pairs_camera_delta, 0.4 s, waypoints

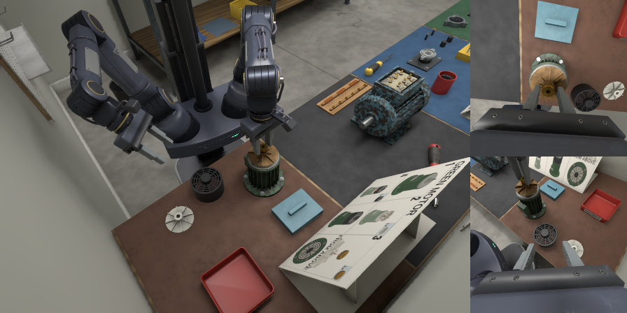R -194 -16 784, 68 53 50, -17 78 -60, 56. L 78 -30 812, 9 61 78, -77 54 -33, 35. Base. Camera 795, -9 -62 -78

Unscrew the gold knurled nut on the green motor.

L: position x=+1 y=+0 z=+0 rotation rx=+1.4 ry=+11.6 rz=+14.9 grip=-18 | base forward=+0 left=+0 turn_left=+0.0
